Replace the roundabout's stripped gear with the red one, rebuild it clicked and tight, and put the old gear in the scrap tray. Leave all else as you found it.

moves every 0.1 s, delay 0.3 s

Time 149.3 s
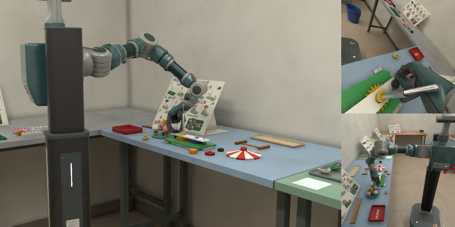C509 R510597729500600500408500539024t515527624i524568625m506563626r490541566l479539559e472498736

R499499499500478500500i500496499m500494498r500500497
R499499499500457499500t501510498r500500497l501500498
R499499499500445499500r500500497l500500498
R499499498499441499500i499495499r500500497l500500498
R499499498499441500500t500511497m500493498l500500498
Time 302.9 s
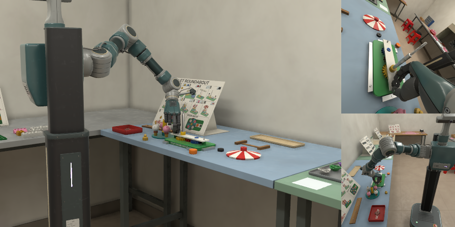C509 R510597729500600500499500400019t515531624i524564625m506565625r490541562l479540556e452491742

R500499498501556501500t503516495r500501497l500500498
R500499498501556501500
R500499498501556500500
R500499498501556500500r499501499l500501499
R500499498501556500500
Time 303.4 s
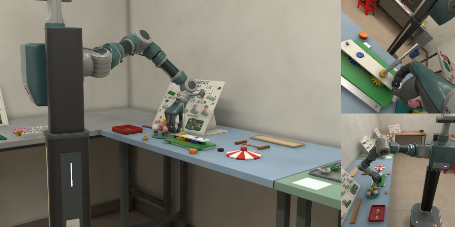C509 R510597729500600500417500444019t514531624i524564625m506565625r490541558l479540553e470494736

R500499498501552500500
R500499498501533500500t503516495r500501499
hold
R500499498500502500500
hold
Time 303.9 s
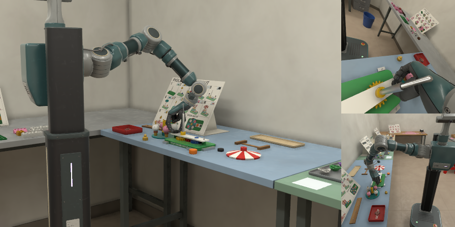C509 R510597728500600500407500537018t515531624i524564625m506565625r490542557l478541551e478491730

hold
R500498498500498500500t503512496i499494498m499494497
R500498499500497500500t501504499i499498499m500498499
R500499499500494499500t500499500i500501500m501500500
R500499499500487499500t500498500m500501500
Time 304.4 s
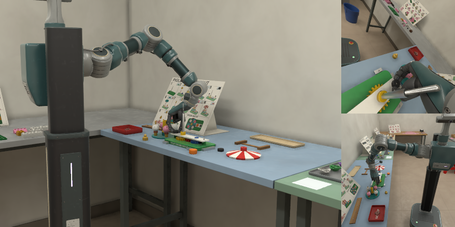C509 R510597728500600500408500540019t515531624i524564625m506565625r490543556l478541551e478491730

R499499499500470500500t500498500i500501500m500501500
R499499499500453500500t500497500i500501500m500502500
R499499499500444500500t500496500i500504500m500504500e488507510
R499499500500442500500
R499499500500442499500i500502500m500501500r500499502l500499502
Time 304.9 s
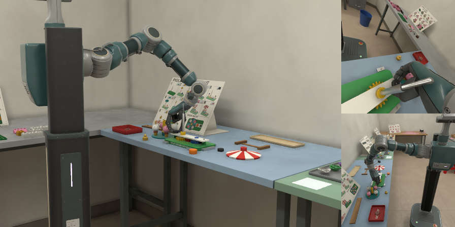C509 R510597728500600500400500509024t516529624i524567626m506568626r490543556l478541551e476493732

R498500500499442499500t500499500r500499504
R497500500499442499500r500499503l500498505
R498499499499444500500r500499506l500499503
R498499499500454500500i499499500m500499500
R499499499500466500500r500499505l501500502
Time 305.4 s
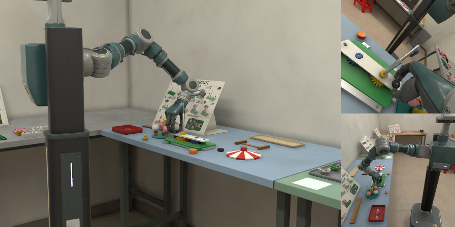C509 R510597729500600500443500418030t515525624i524570626m506570626r490541559l478540553e460493740

R499499499500481499500r500500502
R499499499500493499500r500500502
Rl500500502
hold
Rt500502501i500496500m500496500
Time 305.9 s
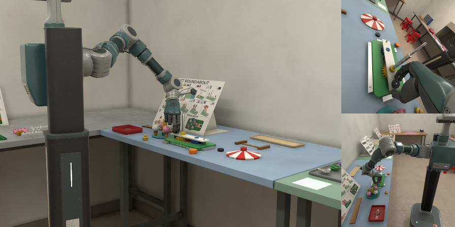C509 R510597729500600500503500400029t515525624i523569626m506569626r490540565l479539557e449490743

Rt500504501i500494500m500494500
Rt500505500i500494500m500494500
Rt500506499i500499499m500499499
R500500499500500500500t500503499
Rt500509498i499494499m500494498r500500499
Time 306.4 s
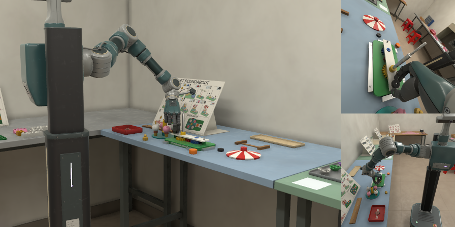C509 R510597729500600500503500400022t515528625i524565626m506566626r490540566l478539559e449490743

Rt501516495i499489497m499488496r500500497l501500497
R499499499t502522492i498486496m499486495
R499499499500501500500t502522492r500500497
R499499499500510500500r500500497l500500498
R500499499500520500500r500500497l500500498e519505497
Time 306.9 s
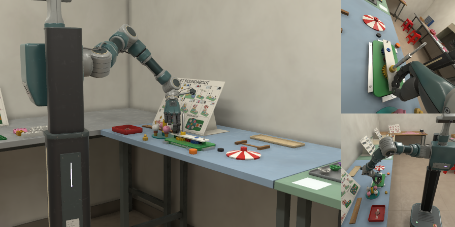C509 R510597729500600500503500400018t515530624i524563625m506564625r490540564l479539557e449490743

R500499498501532500500r500500497l500501498
R500499498501541500500
R500499498501544501500r500501497l500501498
R500499498501542501500
R500499498501540501500
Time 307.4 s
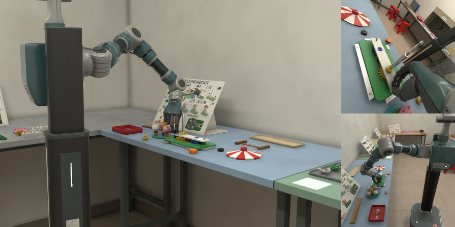C509 R510597729501600500461500408018t515531624i524563625m506564625r490540560l479540554e458492741

R500499499500540500500r500501498l500501498
R500499499500540500500
R500499498501540500500
R500499498501540500500r499502499
R500499499501540500500
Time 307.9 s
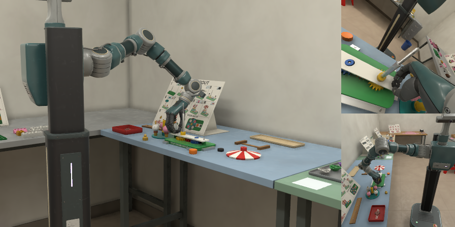C509 R510597729500600499408500460018t514531624i524563625m506564625r490542556l478542551e471494735

R500499499501540500500t506521493
R500499499501538500500
R501499499501524500500
Rt509521493
R501499500500501499500
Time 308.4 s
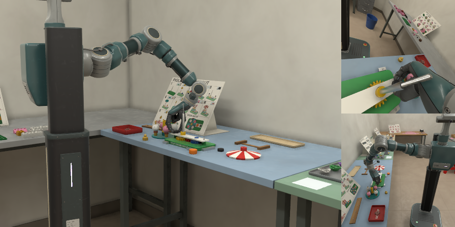C509 R510597728500600500405500531017t511531624i524562625m506565626r490543556l478542551e478492730

hold
hold
Rt508516495i498491497m500490496
Rt503505499i499497499m500496499
R501498500t500499500i500501500m500501500
Rt500499500i500501500
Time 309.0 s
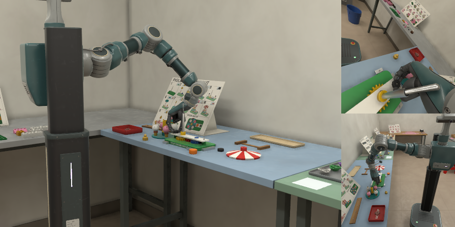C509 R510597728499600500408500539018t511531624i524563625m507566626r490543556l478542551e478491730

Rt500498500i500501500m500501500
Rt500497500i499501500m500501500
Rt501494500i499505499m500504499r500499501l500499501
Rt502489500i499511499m500510498r500499502
Rt503491500i499511499m500507499r500498506l501498505
Ri499506500r500499504l501499504
Ri500500501r500499507l501498504
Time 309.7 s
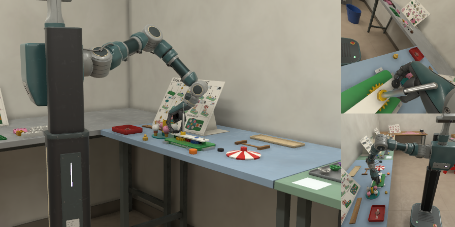C509 R510597728500600500408500539029t511526624i524569625m506571626r490543556l478541551e478491730

R499499498t501499501l501499503
R499497498r500499503
R499487498r500500502l500500502
R501477499
R508474499
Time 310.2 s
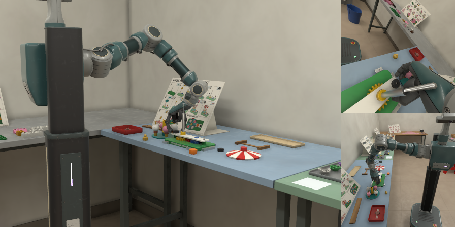C509 R510597728500600500408500538043t514518624i524576626m507576625r490541565l479538557e478491730

R518476498l500501501
R534484495
R546492491500499500500
R551499485500492500500
R549503479500482500500
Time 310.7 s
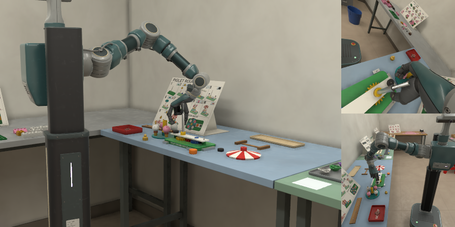C509 R518585728500600500408500538043t514518625i524576626m507576625r490541566l478539559e478488729

R545506473500470499500
R541509467500461499500
R535511462500457499500
R529512457500457499500
R522513453500457499500
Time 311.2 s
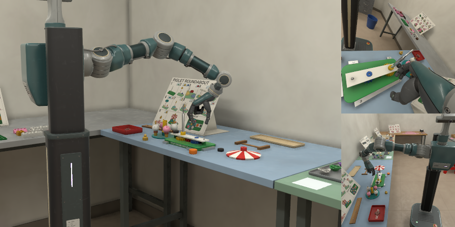C509 R542587718500600500400500506043t514518625i524576626m506576625r490541566l478539560e496504718

R516514451500456499500
R509515450500456499500
R503515452499458499500
R498515461499465499500
R496513473499474499500
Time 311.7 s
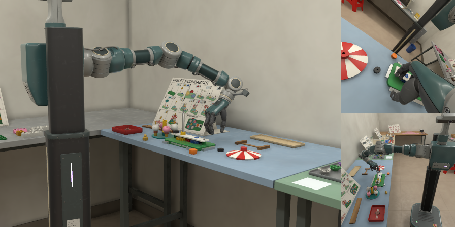C509 R555594694500600501426501433043t515518625i524576626m506576625r490541566l478539560e498508716

R496508486499486500500
hold
R499500500500499499500
hold
hold
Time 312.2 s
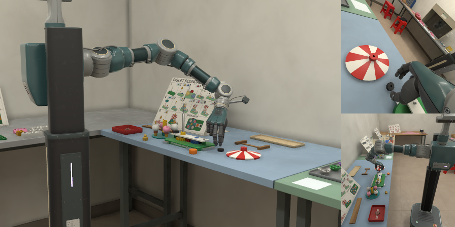C509 R555600679499600500464500407043t515518625i524576626m506576625r490541566l478539560e495506719

R498499499
hold
R500504500t501502499i500499499
R502512502t501508499i499496500m500497500r500500499l501500499
R503517502t500502500i500498500m500498500r500499500l501500500
R502518501t500504500i500498500m500498500
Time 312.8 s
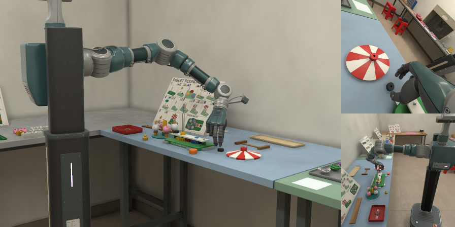C509 R555600679500600500465500406043t515518625i524576626m506576625r490541566l478539560e495506719

R500513501t500498500m500499500
R499506500m500499500
Ri500501500r500501500
Rm500499501
Rt500498501
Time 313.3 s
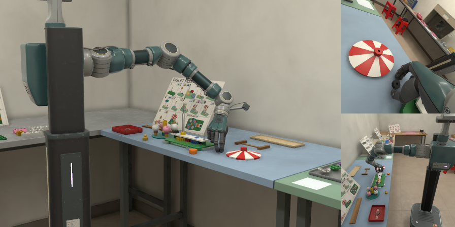C509 R556607680500600500465500406035t515522624i524572625m507574625r490540566l479539559e498509716

R499502500t500503501i500497501m500496501
R499500500m500495500
R499500501t500505500i500495500m500495500
Rt500506500i500493500m500495500
Rt500506499i500493499m500495500
Rt500506500i500493500m500495500
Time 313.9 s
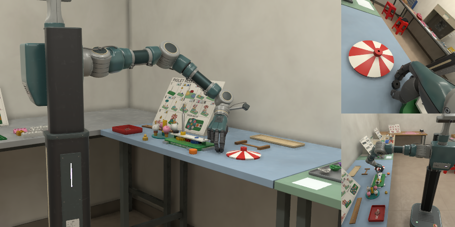C509 R556607680500600500465500406031t515524625i524571626m506570625r490540566l479539560e498509716

Rt500500499i500493500m500499500
Rt500501500i500499500m500499500
Rt501508498i499498499m500496499r500500499l500500499
Rt501515496i499495497m499493497r500500497l500500497
R499500500t502518494i499492497m499491496
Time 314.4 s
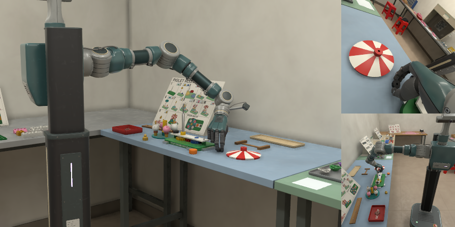C509 R556607680500600500465500407022t515527625i524563626m507565626r490540566l479539560e497509716

R498498500r500500497l501500497
R498493499t501514496i499493498m500493497r500500497
R499485500t500511497i499494499m500494498r500500497l501501498
R495478502500497500500r500500497l500500498
R487475506500492500500r500500497l500500498
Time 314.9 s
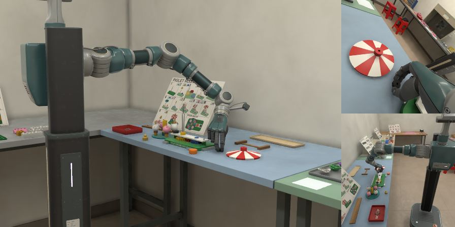C509 R556607680500600500465500406019t516530624i524563625m506565625r490540563l479539556e497509717

R479475513500487500500l500500498
R471475519500484500500t501512497i499494498m500493498r500501497l500501498e468471523
R468478520500484500500t501514496i499493497m500492497
R470485518499486500500t501516496m500491497l500501499
R478495513499489500500t501517495i498492498r500501499l500501499
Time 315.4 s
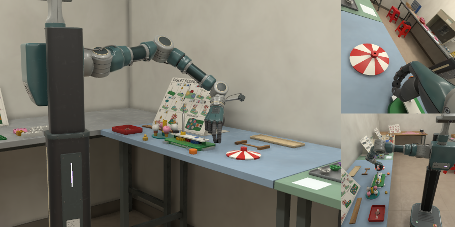C509 R551596684500600501478501403019t515530624i524563626m506565625r490540559l479540553e485497727

R488504507500493500500
R495507502500497500500t501514496i499494498m500493497r499501499
Rt501511497i499495498m500494497r499501499
Rr500502499
hold
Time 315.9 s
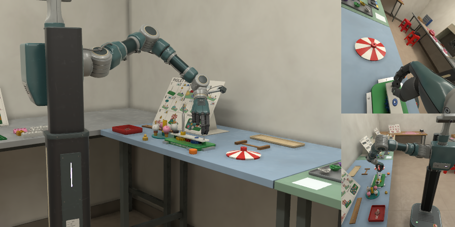C509 R539592692501600500498500400019t515530624i523563625m506565625r490542556l478542551e475491732

hold
R500503498
R500506497
R500507497
R500507499
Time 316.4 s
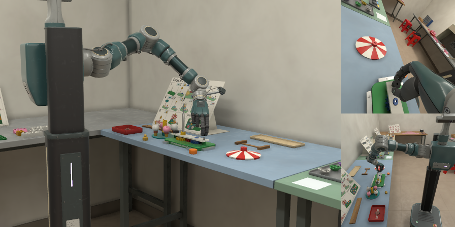C509 R539592692500600500498500400019t515530624i523563625m507565625r490543555l478542551e475492732

hold
R499502499t501513496
Rt500512497i500495499
hold
hold
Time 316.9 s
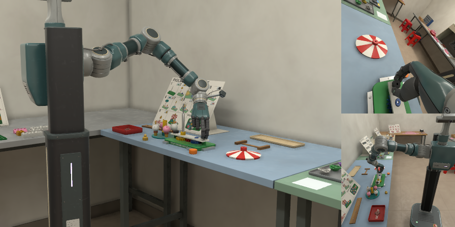C509 R540596692500600500498500400019t515529624i523563625m507565625r490544555l478542551e476493732

R498502499
R497505500
R497504499500503501500t500513496i499494498m499494498
R497502499501507501500t500515496m499493498
R498502499501515500500t500516495i498493498m499492498
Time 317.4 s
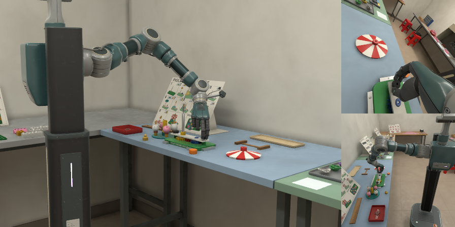C509 R539596692501600500498500400019t515529624i524563625m507565625r490544555l478542551e476494732

R498502499500524500500t500517495i498492498
R498503499500539501500
R498503499501552501500m500492497
R498502499501558501500
R498502499501559501500
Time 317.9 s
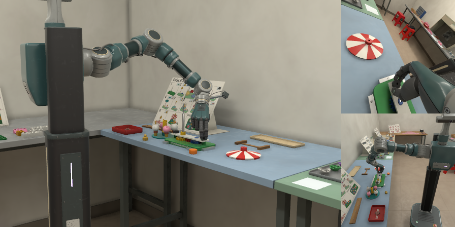C509 R540597692501600500471500404019t515530624i524562625m506564625r490544555l478542551e482498729

R498502499502560501500
R498502499502560500500
R498502500501559500500
R498502500501559501500
R498502500501560501500
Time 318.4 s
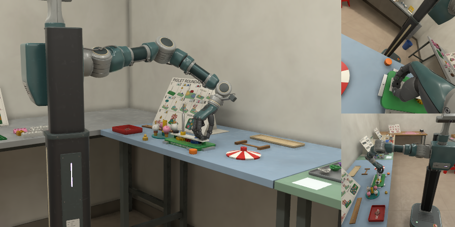C509 R539597691501600500403500477018t514530624i524562625m506564625r490544555l478542551e497506717

R499502500501560500500t503517495
R499502500501559500500
R499502500501559500500
R499502500501560500500
R499502499500560500500
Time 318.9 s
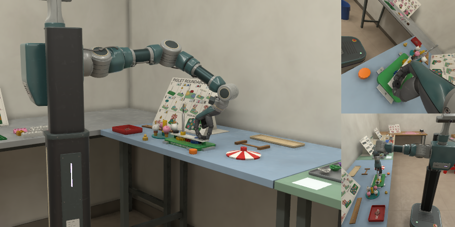C509 R539597691500600499433500574018t513530624i524562625m506565625r490544555l478542551e500507713

R500502499500560500500
R500502499500559500500
R499502499500559500500t504517495
R499502499500560500500
R499502498500560500500
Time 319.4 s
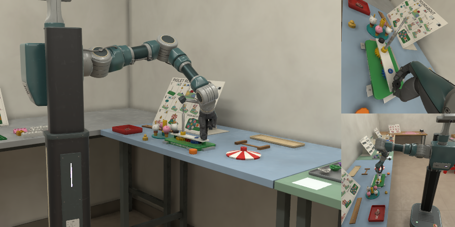C509 R539597692500600501533500594018t514530624i524562625m506565625r490544555l478542551e494499718

R499501498500556500500
R498501498499536501500
R498502498499514501500
hold
R498501497500501500500
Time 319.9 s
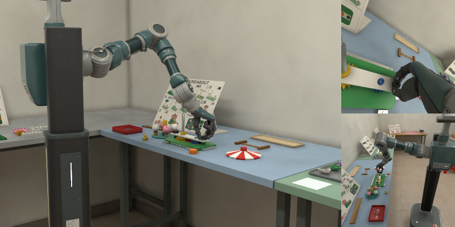C509 R539597692501600501598499522018t516530624i524562625m506565625r490544555l478542551e483486724

hold
hold
Rt501516495
hold
hold
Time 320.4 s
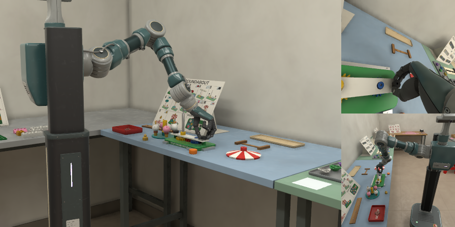C509 R539597692500600501599500516019t515530624i524563625m506565625r490544555l478542551e482486725

hold
hold
hold
hold
hold
hold
hold
hold
hold
hold
hold
Rt500516495i498491497
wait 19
Rt499515495
Rt499514496i499492497m500492497
R499501497499499500500t500506499i500496499m500496499
R499499496t501500500i500501500m499500500
R499499496500495500500t500499500m500501500
R499500496500491500500t500499500i499501500m500502500
R500500497500476500500t499498500i499501500m500502500
R500500498500457500500t499496500i499503500m500504500
R500500498500446500500t499494500i500505500r500498504l500498504
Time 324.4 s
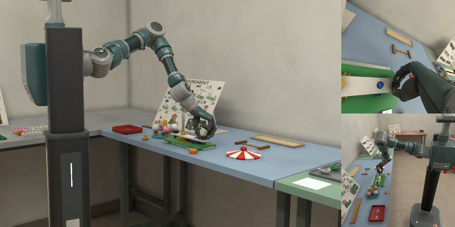C509 R539597691500600500597500523023t516529624i524566626m506567625r490544555l478542551e483487724

R499500498500443500500t500496500i500505500l500499503
R499499499500443500500t500498500i500503500r500498507l501498506
R499499499500443500500i500500499r500499504
R499500499500442500500i500499500r500500504l500500503
R499500499500442500500r500500502l500500502
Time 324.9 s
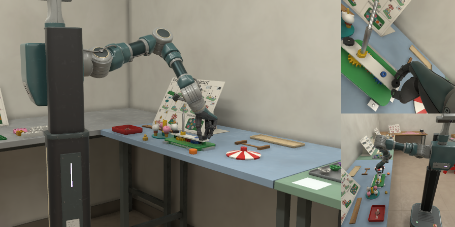C509 R539597691500600500551500586033t515523624i523572626m506571625r490542559l478540554e494498718

R499499499501443500500r500500502l500500502
R499499500500444500500
R499499500500444500500r500499501
R500499501500443500500r500499501
R500499500500443500500
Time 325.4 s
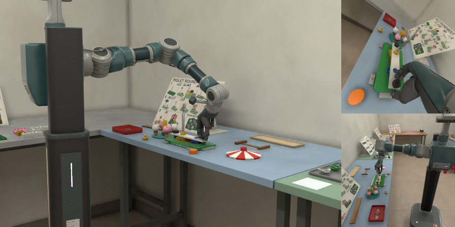C509 R539597691500600500451500587033t515523624i523571626m506571625r490541565l479539559e500506713

R499500501499444499500
R499499501499444499500
R499499501499444500500
R499499501499444500500
R498500501500444499500
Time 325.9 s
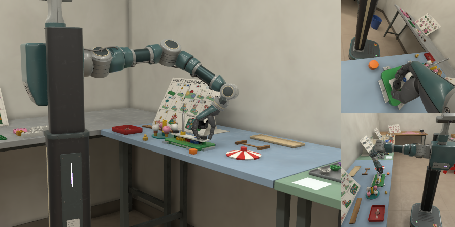C509 R539597691500600500400500502033t515523624i523571626m506571625r490540566l479539559e497505716

R498499501500443499500
R498499500499444499500
R498499500499451499500
R497499500499461499500
R498500500499476499500
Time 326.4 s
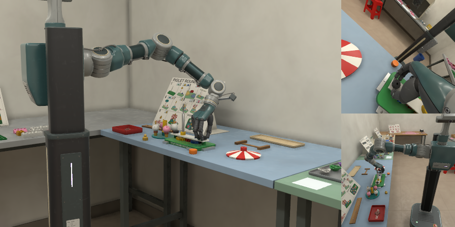C509 R539597691500600501447501415033t515523624i523571626m506571625r490540566l479539559e484497728

hold
R499500498500499500500
hold
Rt500501500i500498500m500498500
R499499499t500505500i500494500m500495500
